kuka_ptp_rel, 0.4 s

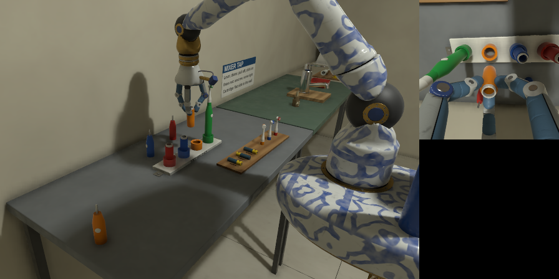R joints -9 34 -18 89 5 57 -63, 573 -49 949, 2 -10 -100, 57 82 -7, 18, tips 0 -18 146, 15 8 145, -15 8 146. Torso joints 513. Base. Camera 40 739 1274, 46 -79 -41, -86 -51 4

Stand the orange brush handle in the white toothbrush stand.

PTP_REL {A1 5.53, A2 0.68, A3 3.06, A4 4.62, A5 4.35, A6 -3.97, A7 -6.64}
GRIP(3.5)
SET_index({index_x -0.3, index_y 0.1, index_z 0.8})
SET_middle({middle_x -0.2, middle_y -0.1, middle_z 0.1})
